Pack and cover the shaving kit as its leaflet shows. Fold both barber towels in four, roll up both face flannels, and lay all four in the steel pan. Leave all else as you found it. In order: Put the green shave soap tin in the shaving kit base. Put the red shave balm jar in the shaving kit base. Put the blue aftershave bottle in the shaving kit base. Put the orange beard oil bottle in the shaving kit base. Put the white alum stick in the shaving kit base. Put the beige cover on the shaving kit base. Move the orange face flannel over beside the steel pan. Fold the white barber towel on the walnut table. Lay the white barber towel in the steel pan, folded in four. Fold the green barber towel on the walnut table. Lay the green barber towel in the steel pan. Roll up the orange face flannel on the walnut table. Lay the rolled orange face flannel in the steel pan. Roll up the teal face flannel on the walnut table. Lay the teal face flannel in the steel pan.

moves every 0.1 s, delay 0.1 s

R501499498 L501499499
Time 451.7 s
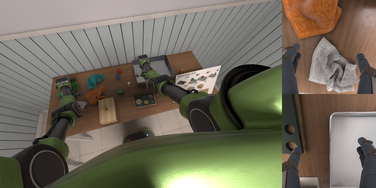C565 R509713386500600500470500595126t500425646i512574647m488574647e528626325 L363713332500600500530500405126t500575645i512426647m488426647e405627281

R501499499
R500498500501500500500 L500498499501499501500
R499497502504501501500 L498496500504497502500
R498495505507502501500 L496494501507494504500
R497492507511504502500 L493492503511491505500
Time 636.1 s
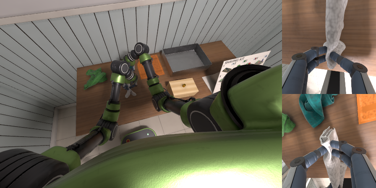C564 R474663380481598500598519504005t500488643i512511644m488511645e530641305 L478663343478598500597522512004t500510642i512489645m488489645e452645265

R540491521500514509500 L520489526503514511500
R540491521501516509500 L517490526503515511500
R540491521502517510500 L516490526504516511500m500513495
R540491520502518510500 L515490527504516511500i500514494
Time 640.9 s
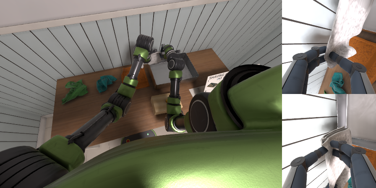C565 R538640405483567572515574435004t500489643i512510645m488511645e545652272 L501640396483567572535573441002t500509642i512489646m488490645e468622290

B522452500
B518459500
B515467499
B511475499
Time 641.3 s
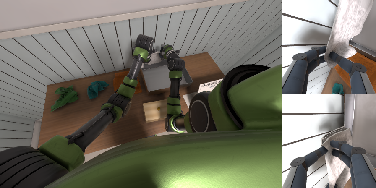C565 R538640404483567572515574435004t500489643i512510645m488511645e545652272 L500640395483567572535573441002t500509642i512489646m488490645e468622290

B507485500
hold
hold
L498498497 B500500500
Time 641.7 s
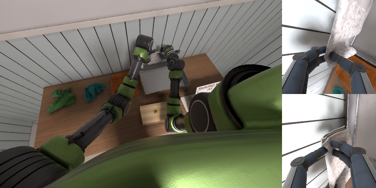C565 R538640404483567572516574435004t500489643i512510645m488511645e547652274 L500640395483567572535573441002t500509642i512489646m488490645e470622292

hold
hold
hold
hold
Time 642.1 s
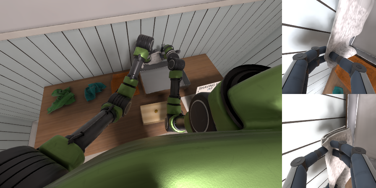C564 R539640405483567572516574435004t500489643i512510645m488511645e548652275 L501640396483567572535573441002t500509642i512489646m488490645e471622293

hold
R498499497 L498499497
R500501498499500500500 L499502498
R503506500498500499500 L502506500499501501500
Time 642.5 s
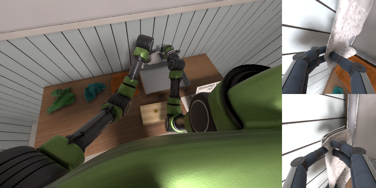C564 R538640405483567573516574435004t500489643i512510645m488511645e547652275 L501640396483567572535573441002t500509642i512489646m488490645e471622293

R506511502496500499500 L505511501498502502500
R508516503495500499500 L507515502497503502500
R509518503493500499500 L508519502497504503500
R510520503493500498500 L509522503496504503500
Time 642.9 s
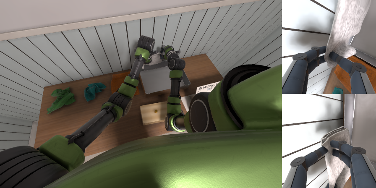C565 R540644405484570569516571432004t500490643i512510645m488511645e548652275 L502643396483568571533572439002t500509642i512489646m488490645e471621293

R510521503492500498500 L509523503496504503500
R510522504492500498500 L509524503496504503500
R509523504492500498500 L508524503496504502500
R507524504493501498500 L506525502496504502500
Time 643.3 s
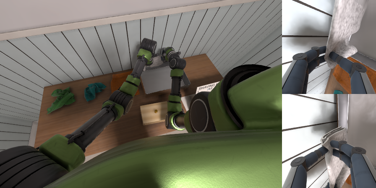C564 R543651407485576563518565426004t500490642i512511645m488512645e548652278 L506651398483571569528570434002t500509642i512489646m488490645e473619295

R505524504494501498500 L504525502
R503525503495500499500 L502525502497503501500
R501525503496500499500 L500525503497502501500
R500526503496500499500 L499526503497502501500
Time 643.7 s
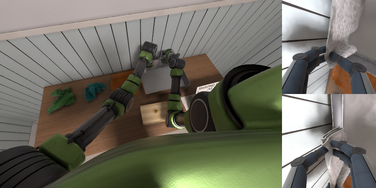C565 R545660408486581558519559422004t500490642i512511645m488512645e548652280 L507660399485573566524568431002t500509642i512489646m488490645e474616296

R499525503496500499500i500488495 L498526503497502501500
R499525503496500499500 L498526502497502501500
R500525502496500499500 L499525501497502500500
R501523498496501499500 L500524496497502500500
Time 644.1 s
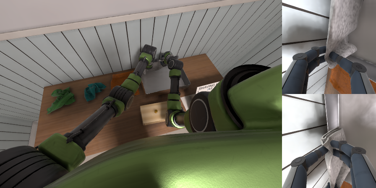C565 R545668410487583554520555419004t500490642i512511645m488512645e548651281 L507668401485575564522566428002t500509642i512489646m488491645e475613299

R502521493497501499500 L501521492498502501500
R503518487 L502519486
R504516482498500499500 L503517482499502501500
R504515479498500499500 L503516478499502501500
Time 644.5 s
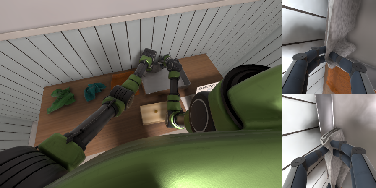C565 R546674407488585552519553417004t500490642i512511645m488512646e548652280 L508674398485576563521565427002t500509642i512489646m488491645e475613298

R505514478498500499500 L503514477
R505514477498500500500 L504515476500501501500
R505514478498500500500 L504515477500501501500
R505516477 L504516477
